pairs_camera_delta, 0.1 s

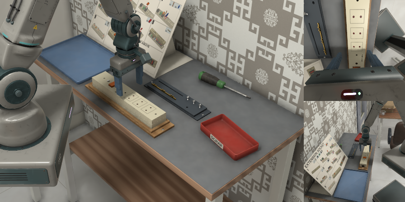R -71 -48 1514, 2 80 61, -70 44 -56, 76. Base. Camera 951, -1 -80 -60

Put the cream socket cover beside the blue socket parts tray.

position x=-9 y=+4 z=+2 rotation rx=-0.5 ry=+3.7 rz=+3.0 | base forward=+0 left=+0 turn_left=+0.0
